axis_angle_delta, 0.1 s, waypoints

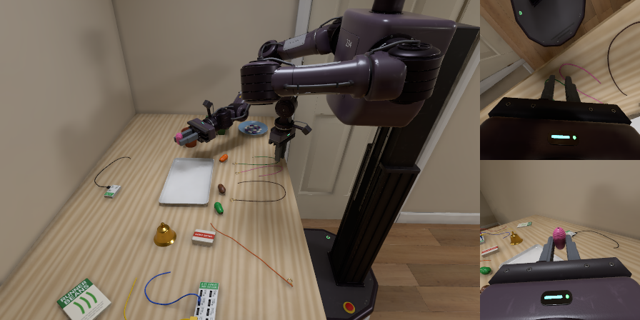R 631 -28 929, 69 72 -9, 72 -69 0, 22. L 263 -78 845, 0 0 -100, 61 79 0, 20. Base. Camera 400 776 1404, 2 -83 -56, -100 -4 3

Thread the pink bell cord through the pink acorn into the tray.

right position: 0.0 0.1 0.0; rotation: -0.70 0.71 -0.04 1.0; gripper: 0.0
left position: -0.1 0.2 -1.5; rotation: 0.11 0.29 -0.95 0.7
